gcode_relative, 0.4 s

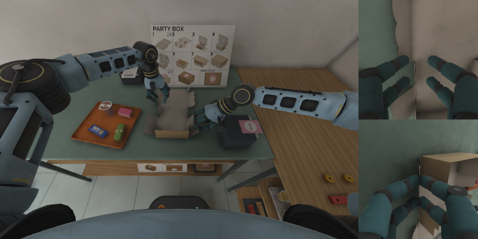R 432 -77 45, 0 59 -81, 0 81 59, 0, tips 18 -4 131, 19 7 131, -19 6 130, -19 -5 130. L 575 93 60, -1 -12 -99, -3 -99 12, 26, tips 19 21 131, 19 -21 131, -19 -21 131, -19 21 131. Base. Head 0 54. Camera 127 -1 511, 58 0 -81, 0 -100 0

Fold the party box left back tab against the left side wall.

T2 G91 G1 X0.6 Y0.0 Z-2.8 A0.0 B0.0 C0.0 S25.7
